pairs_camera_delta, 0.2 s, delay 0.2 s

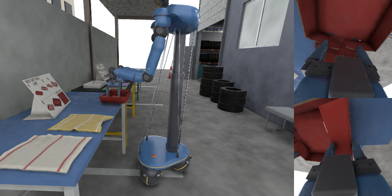R -291 -91 1686, -3 100 3, 4 -3 100, 54. L -310 -25 1435, -4 97 26, 100 4 -1, 92. Base. Camera 1232, 3 -97 -26

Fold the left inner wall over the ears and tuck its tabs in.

R: position x=-1 y=+9 z=+1 rotation rx=+6.1 ry=+0.3 rz=-0.4 grip=-1 | L: position x=+0 y=+6 z=+1 rotation rx=+0.2 ry=+0.2 rz=-0.4 grip=+2 | base forward=+0 left=+0 turn_left=+0.0
